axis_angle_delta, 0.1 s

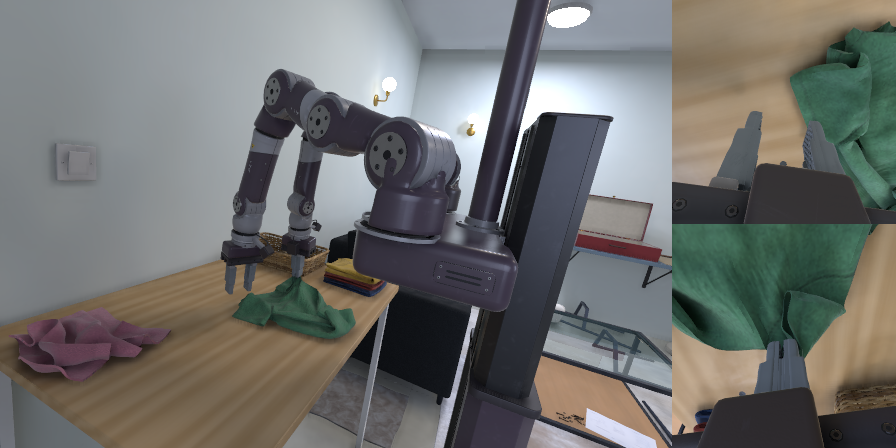R 423 -193 99, 1 -15 -99, 100 4 0, 2. L 473 24 104, 7 -3 -100, -43 -90 0, 40. Base. Camera -33 670 463, 37 -91 -19, -91 -40 14

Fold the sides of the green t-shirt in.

right position: 0.0 0.0 0.0; rotation: -0.35 0.85 -0.39 0.1; gripper: 0.3
left position: 0.0 0.0 0.0; rotation: 0.43 0.90 -0.04 0.1
base: 0.0 0.0 0.0
